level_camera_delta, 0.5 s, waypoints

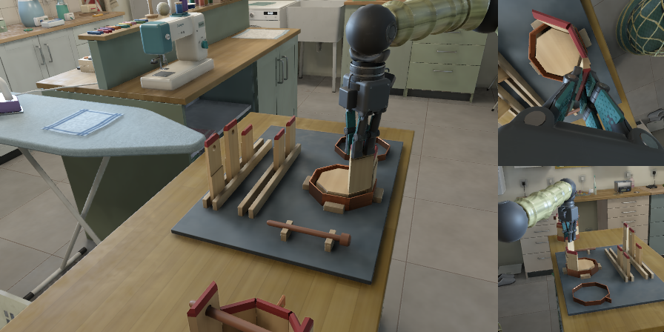R 212 367 734, 1 100 0, 36 0 -93, 9. Camera 532, -2 48 88, 100 5 0

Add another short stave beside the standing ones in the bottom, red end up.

R505512506501500501491
